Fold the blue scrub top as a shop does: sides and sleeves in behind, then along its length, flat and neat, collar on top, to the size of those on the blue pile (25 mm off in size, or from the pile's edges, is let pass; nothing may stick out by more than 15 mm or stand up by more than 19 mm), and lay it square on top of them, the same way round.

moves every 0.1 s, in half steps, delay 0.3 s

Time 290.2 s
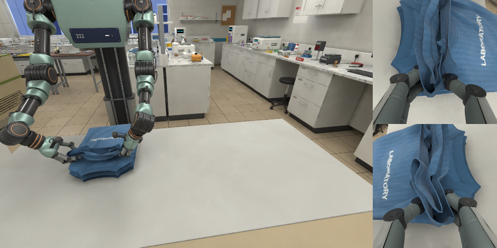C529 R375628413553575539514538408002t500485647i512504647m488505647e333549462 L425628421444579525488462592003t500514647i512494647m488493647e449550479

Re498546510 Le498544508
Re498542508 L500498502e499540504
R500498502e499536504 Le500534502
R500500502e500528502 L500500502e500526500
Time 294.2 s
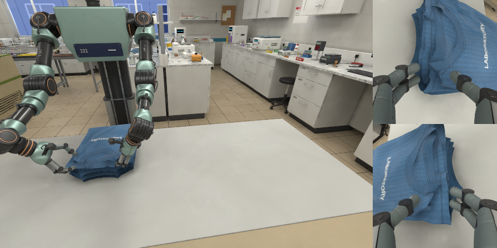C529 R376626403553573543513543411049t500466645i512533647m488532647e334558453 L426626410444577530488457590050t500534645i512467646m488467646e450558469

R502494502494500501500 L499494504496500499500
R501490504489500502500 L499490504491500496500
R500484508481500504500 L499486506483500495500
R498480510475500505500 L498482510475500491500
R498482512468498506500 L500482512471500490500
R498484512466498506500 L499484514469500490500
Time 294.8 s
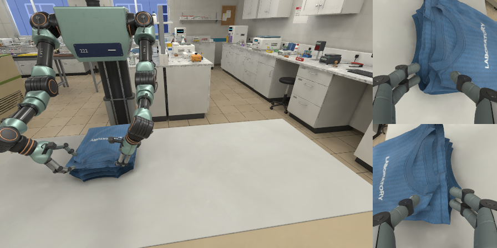C529 R376625402552575541513540409049t500466645i512533647m488532647e334561455 L426625410445579528488460591050t500534645i512467646m488467646e449560471

R497490514466498506500 L502490513467500489500
R497494516466500506500 L501496515467500489500
R497500518468500506500 L501500516469500490500
R494504519466498506500 L502504521469500490500
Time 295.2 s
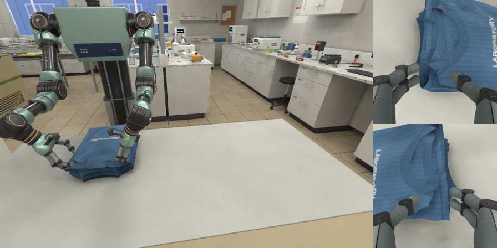C529 R375622404549584524513521403049t500466645i512533647m488532647e335569468 L426622411450586512486478597050t500534645i512467646m488467646e445569483

R494508519469498504500 L502508521471500490500
R494510521471500504500 L502512521473500491500
R495510517477500504500 L501510516479500492500
R496508511485500503500 L502508513485500495500
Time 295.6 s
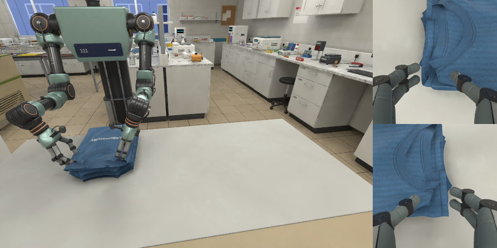C529 R374622406545589504513498401049t500466645i512533647m488532647e336575483 L426622414457590492485502599050t500534645i512467646m488467646e441575497

R497510505 L501508506
R500512502498500502500 L502512502
R500514502 L500514500
R500516502 L500516502
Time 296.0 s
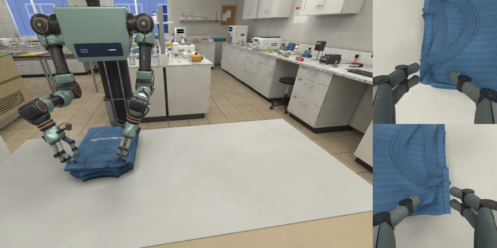C529 R373624409543590489513482403049t500466645i512533647m488532647e337578494 L427625417462590478486518597050t500534645i512467646m488467646e438578508

R499514504 L499514504
R500510502 L499512504
R500506502
hold
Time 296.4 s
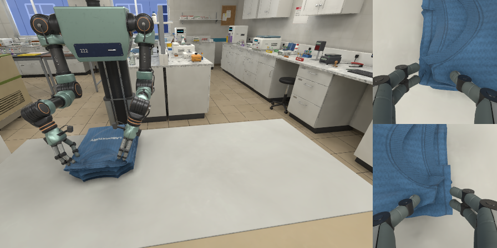C529 R373628409542590488514481403049t500466645i512533647m488532647e337578495 L427628417462590477486519597050t500534645i512467646m488467646e438578509

hold
L500500502t500500501
hold
hold
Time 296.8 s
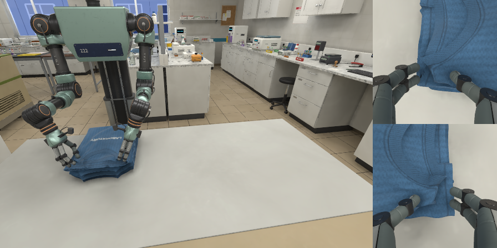C529 R373629409542590488514481403049t500466645i512533647m488532647e337578495 L427629417462590477486519597050t500534645i512467646m488467646e438578509

Rt500499500
Lt500501500
R500502500t500499501 L500502500
R500504498 L500504498
R499502496 L501502496
R499500494t500499500 L503502495
R500502492 L504502491
R498502487 L504502489
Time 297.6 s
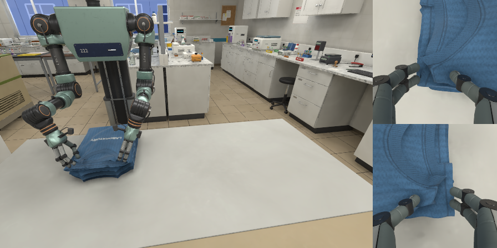C529 R373630409542590488514481403049t500466646i512533647m488532647e337578494 L427630417462590477486518597050t500534646i512467646m488467646e438578509

R498502487t500501500 L505500487
R498500487t500502500 L504502489t500498500
R498500489t500503500 L504502491t500497500
L504502493
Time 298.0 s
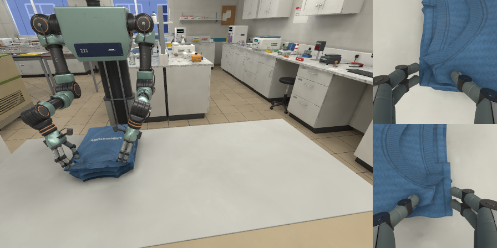C529 R373630407542590489514481403052t500464646i512533647m488532647e336578492 L427630415462590478486518597052t500536646i512467646m488467646e439578507

R499502496t500503500 Lt500496499
Rt500503500 Lt500495499
Rt500503499
R500500498498500500500t500504499 Lt500495500
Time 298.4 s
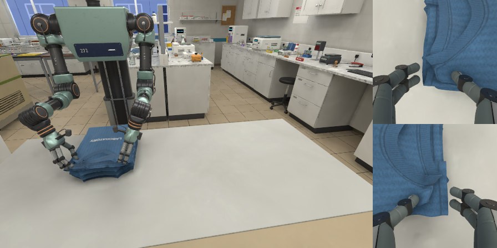C529 R373630406542590489514482403051t500464646i512533647m488532647e336577491 L428630414461590478486518597053t500537646i512467646m488467646e440577505

hold
hold
Rt500502500
hold
hold
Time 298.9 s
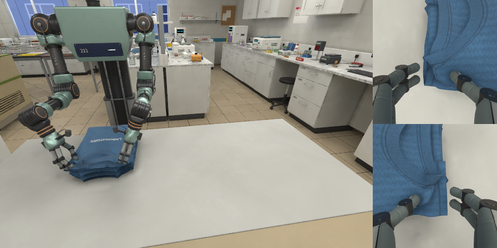C529 R373630405542590489514481403049t500467645i512533647m488532647e336577490 L428630413462590478486518597050t500534645i512467646m488467646e440577505

hold
hold
Rt500500501 Lt500498500
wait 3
Rt500499500
Lt500498500
hold
hold
R500500500 L502500498
R499500496 L503500496
R500500492 L504500493t500498500
R498500487 L504502491
R498500487t500500499 L504502491t500499500
R498500487t500501499 L504500489
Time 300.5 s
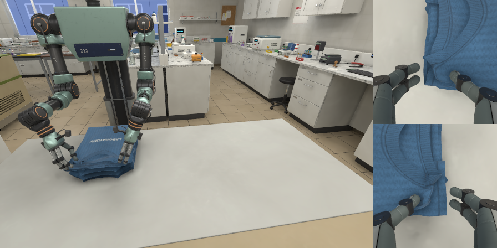C529 R373630405542590488514481403049t500466646i512533647m488532647e336577490 L428630413462590478486518597050t500534646i512467646m488467646e440577505

R499500485 L506500489
R499500485t500502500 L506500489
R500500490t500503500 L504500491
R499500494 L504500493
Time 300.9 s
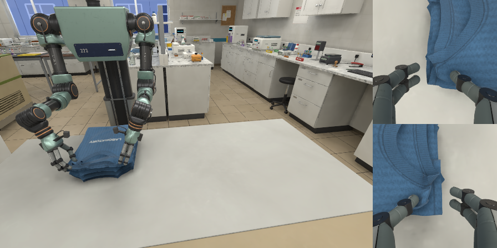C529 R372630402542590488513481403051t500464645i512533647m488532647e335577488 L429630411462590478486518597050t500534646i512467646m488467646e441577503

Rt500504500
hold
R500500500 Lt500498499
Rt500503500
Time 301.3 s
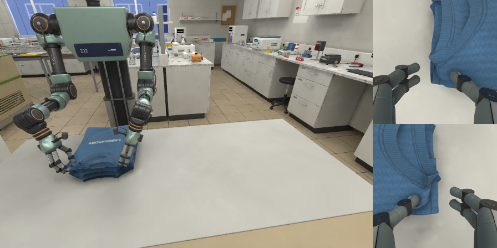C529 R372630400542590488513481403051t500464645i512533647m488532647e335576486 L430630409462590478486518597050t500534646i512467646m488467646e442576501

hold
Lt500498500
hold
hold
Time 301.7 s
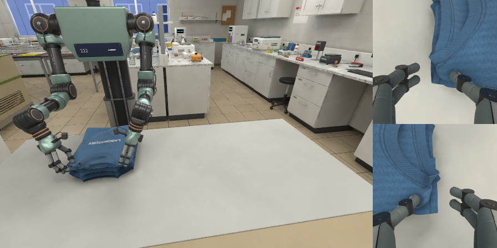C529 R372630400542590488513481403049t500466645i512533647m488532647e335576485 L430630409462590478486518597050t500534645i512467646m488467646e442576501

hold
hold
Rt500501500
Lt500499500
hold
hold
hold
hold
hold
hold
hold
hold
Rt500501500
Lt500500501
hold
Rt500500499
hold
hold
Lt500499500
Rt500501500
Rt500501501
Lt500499499
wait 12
Lt500500501
hold
hold
hold
hold
hold
hold
Rt500500499
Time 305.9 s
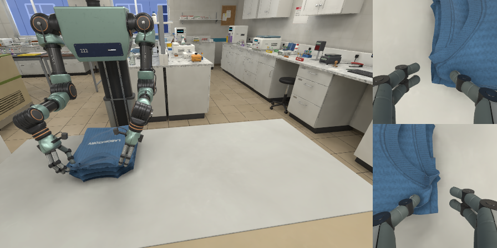C529 R372630400542590488513481403049t500466645i512533647m488532647e335576485 L430630409462590477486518597050t500534646i512467646m488467646e442576501

hold
hold
Rt500500501 Lt500500499
Rt500500501
hold
Lt500499500
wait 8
Lt500500501
hold
hold
R500500500 L500500500
R498500498 L500500498
R499500494 L501500496
R498500491 L501502494
R496500489t500501500 L500502492
R496500489 L500502492t500498499
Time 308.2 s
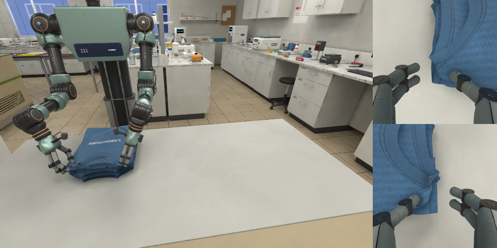C529 R372630400542590488513481403050t500465646i512533647m488532647e335576485 L430630409462590477486518597050t500535646i512467646m488467646e442576501

R496500489t500502500 L500502492
R498500491t500503499 L501502494
L501500496
R498500498 L500500498t500497499
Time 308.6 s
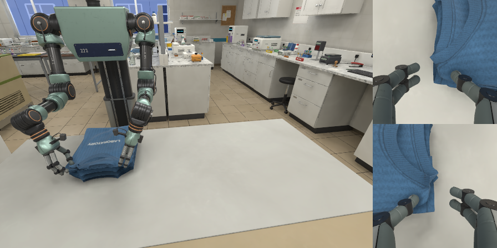C529 R372630398542590489513481403051t500464646i512533647m488532647e335576483 L430630408462590478486518597052t500536646i512467646m488467646e442576500

Rt500502500 Lt500497500
Lt500497500
Lt500497500
hold
hold
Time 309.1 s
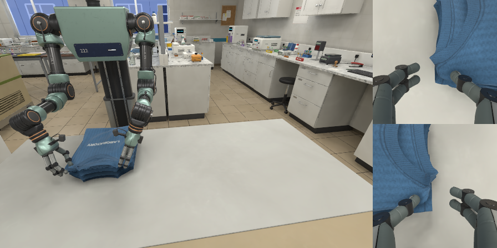C529 R371630397542590488513481403049t500466645i512533647m488532647e334575482 L430630407462590478486518597050t500534645i512467646m488467646e443576499

Lt500497500
hold
hold
hold
hold
Lt500498500
hold
hold
hold
Lt500499500
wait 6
Rt500501500
hold
Lt500499500
hold
hold
Rt500501501
hold
hold
R500494502502500500500 L500494500500500498500
R500486502 L500488502502500498500
R500476502505500503500t500500499 L502476502506500499500
R499466506509500504500 L503466507508500500500
R496462509511500504500t500499499 L504460509511500498500t500501500
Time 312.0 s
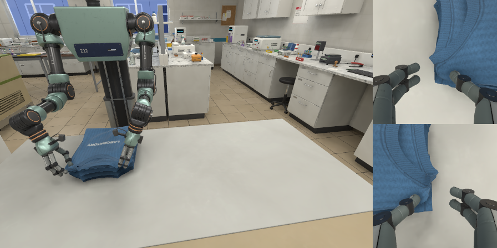C529 R371630397542590489513482403049t500466646i512533647m488532647e334575482 L430630407462590478486518597050t500534646i512467646m488467646e442576499

R491460513511500504500 L505462515513500498500
R487460516511500504500 L509460518515500499500
R484464519513500505500 L512464521515500499500
R481466523513500505500 L516466524515500499500
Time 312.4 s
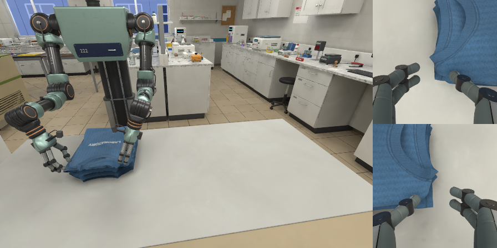C529 R371624397540591494514487402049t500466645i512533647m488532647e335575480 L431624408463591483486513598049t500533646i512467646m488467646e442575497

R479468524513498505500 L517470528515500499500
R476470528513500505500 L520470531513500498500
R473474531513500505500 L522474535512502500500
R471478533511500504500 L523478537512500500500
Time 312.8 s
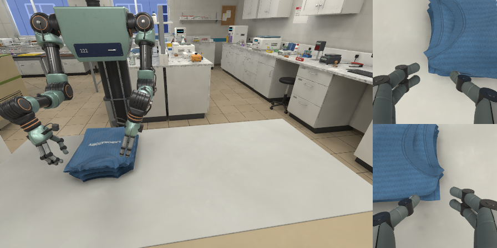C529 R368617401537593502514496401050t500466645i512533647m488532647e334574478 L433617412464593492485503599050t500534645i512467646m488467646e444574495

R473482531511500504500 L524482535512500500500
R479486524507500504500 L519486528511500498500
R484490519505500503500 L512490521
hold
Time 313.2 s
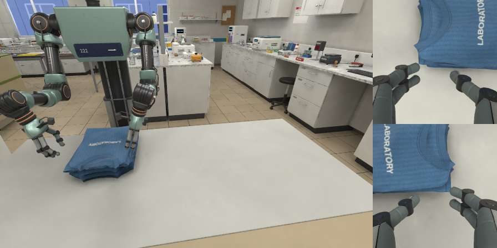C529 R362612407534593510514506401050t500466645i512533647m488532647e331574478 L438612418464593500486494599050t500534645i512467646m488467646e448574495

hold
hold
R500498502
L502498502
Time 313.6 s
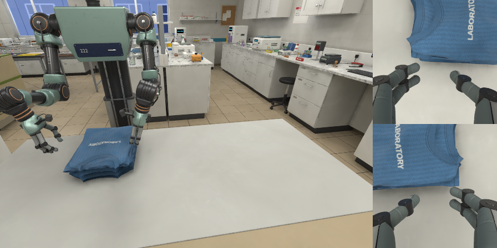C529 R359610411532594514514510401050t500466645i512533647m488532647e329575479 L441610422465594504485490598050t500534645i512467646m488467646e450575496

R498502500500498500500 L502502500502502500500
R493508496502496500500 L506508499502504500500
R488518489502492500500 L509518494502508500500
R483528482502488500500 L516526489502512500500
R480536478504484499500 L517534485504516501500
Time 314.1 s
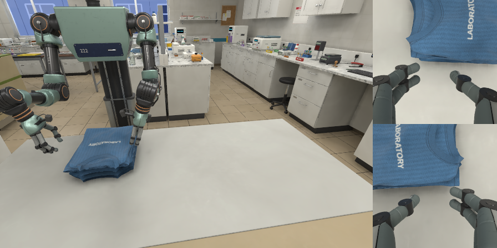C529 R359610411532594514514510402050t500466645i512533647m488532647e329575479 L441610422465593506486489598050t500534645i512467646m488467646e450574496

R478540477504482499500 L517538485504518501500
R482540478504482501500 L515538485504518501500
R485538481504482501500 L513538486504518501500
R491536484504482501500 L508534489504518501500
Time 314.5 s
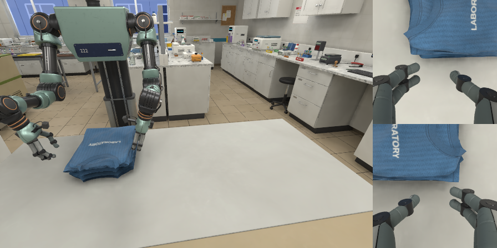C529 R355617407531593520523513404050t500466645i512533647m488532647e327573474 L444617420465593511496486599050t500534645i512467646m488467646e452573492

R493534486504480501500 L504532491504520501500
R498532489504480501500 L500532492504520501500
R504530493504480501500 L495530493504518501500
R507528495504482501500 L491526494504518501500
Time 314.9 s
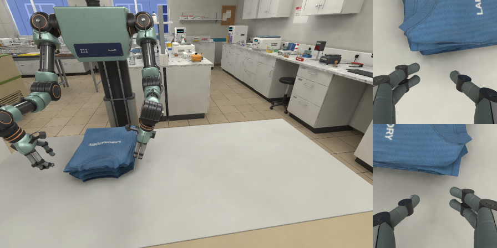C529 R352625403527592527536516408050t500466645i512533647m488532647e327569467 L446624417466592519509483598050t500534645i512467646m488467646e454570486

R509522498504484501500 L491522494502516500500
R508516500502486500500 L490516498502514500500
R508510502502490500500 L492512500502510500500
R507504504500494500500 L492504500502506500500
